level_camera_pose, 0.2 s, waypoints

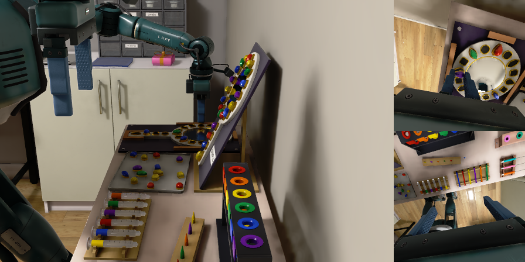R -162 169 590, 0 100 0, 1 0 -100, 110. L 16 446 1304, 0 100 0, 1 0 -100, 21. Base. Camera 1290, 0 35 94, 100 -1 0
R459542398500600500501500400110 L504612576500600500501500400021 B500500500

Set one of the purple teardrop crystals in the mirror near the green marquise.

L504614576500600500501500400000
